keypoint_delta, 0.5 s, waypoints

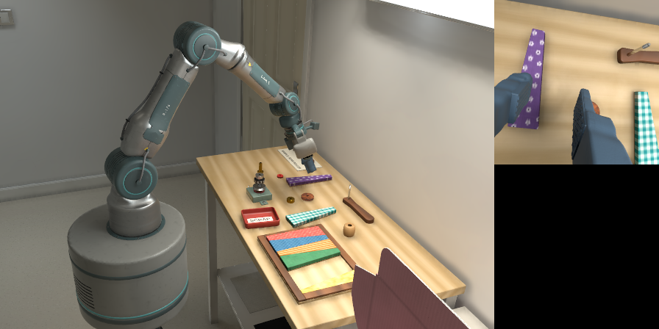R 227 751 1488, 40 92 -1, 11 -6 -99, 52. Base. Camera 844, 1 45 90, 100 -1 0

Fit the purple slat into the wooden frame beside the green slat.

R505533564491509473521482485 B500500500
